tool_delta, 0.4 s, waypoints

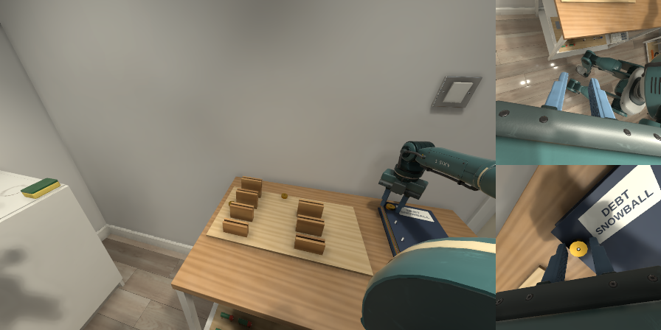R 499 447 495, 1 100 0, 65 0 -76, 35. L -359 150 135, 52 83 22, 71 -27 -65, 32. Base. Head -28 30. Camera 1282, 0 50 87, 100 0 0

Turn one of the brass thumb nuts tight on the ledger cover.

R500500500500500391500 L500500500 B500500500
